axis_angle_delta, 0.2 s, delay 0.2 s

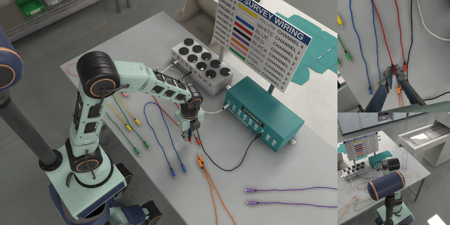R 406 -111 61, 1 0 -100, 99 -15 1, 10. Base. Camera -9 -526 1134, 33 43 -84, 78 -63 -2

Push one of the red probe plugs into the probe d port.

position: 4.7 8.0 1.3; rotation: 0.00 0.01 1.00 25.7; gripper: 0.0
base: 0.0 0.0 0.0
